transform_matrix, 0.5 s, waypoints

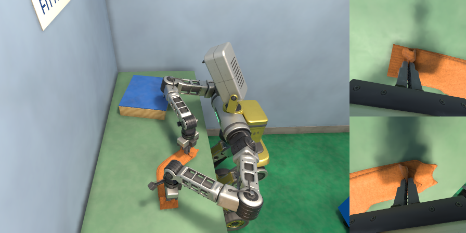R 276 78 824, 0 0 -100, -81 -58 0, 4. L 402 326 824, 11 -1 -99, 2 -100 1, 4. Base. Camera 453 848 1794, -10 -73 -68, -99 13 1
right matrix: 0.585 -0.811 -0.001 0.276 -0.811 -0.585 0.004 0.078 -0.004 -0.001 -1.000 0.824; gripper: 0.004
left matrix: 0.994 0.022 0.108 0.402 0.023 -1.000 -0.005 0.326 0.108 0.008 -0.994 0.824; gripper: 0.004
base: 0.000 0.000 0.000

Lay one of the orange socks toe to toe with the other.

right matrix: 0.585 -0.811 -0.001 0.271 -0.811 -0.585 0.004 0.074 -0.004 -0.001 -1.000 0.832; gripper: 0.052
left matrix: 0.994 0.022 0.108 0.402 0.023 -1.000 -0.005 0.332 0.107 0.008 -0.994 0.832; gripper: 0.050
